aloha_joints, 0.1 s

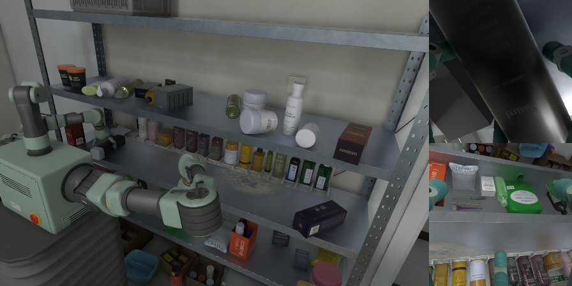R joints 25 105 -26 139 117 -67 -15, 329 -356 1097, 29 25 -92, 22 92 32, 118, tips 0 -67 147, 58 33 147, -58 34 147. L joints 80 53 -82 80 96 -90 152, 623 417 1010, 32 11 -94, 12 -99 -8, 99, tips 0 57 147, 50 -29 146, -50 -29 147. Torso joints 451. Base. Camera -380 -795 1766, 81 39 -44, 45 -89 5
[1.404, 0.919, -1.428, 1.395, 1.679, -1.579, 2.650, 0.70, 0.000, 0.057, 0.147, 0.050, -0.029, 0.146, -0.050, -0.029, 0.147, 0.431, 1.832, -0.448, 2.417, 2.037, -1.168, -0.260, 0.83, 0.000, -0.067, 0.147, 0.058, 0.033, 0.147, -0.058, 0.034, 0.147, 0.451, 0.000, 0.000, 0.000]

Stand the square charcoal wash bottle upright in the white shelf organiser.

[1.404, 0.920, -1.428, 1.396, 1.679, -1.579, 2.650, 0.59, 0.000, 0.055, 0.147, 0.042, -0.024, 0.146, -0.040, -0.023, 0.147, 0.432, 1.833, -0.449, 2.418, 2.037, -1.167, -0.260, 0.83, 0.000, -0.067, 0.147, 0.059, 0.034, 0.146, -0.059, 0.034, 0.146, 0.451, 0.000, 0.000, 0.000]
